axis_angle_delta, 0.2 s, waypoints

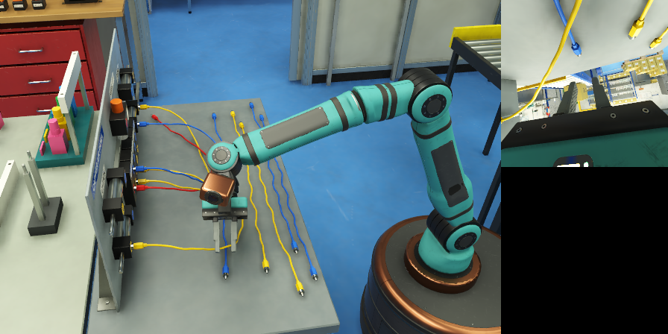R 770 455 933, -12 81 -57, -99 -15 0, 28. Camera 617 1256 1803, 9 -79 -61, -99 -11 0

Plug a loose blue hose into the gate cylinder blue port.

position: 0.0 0.8 -2.9; gripper: 2.7
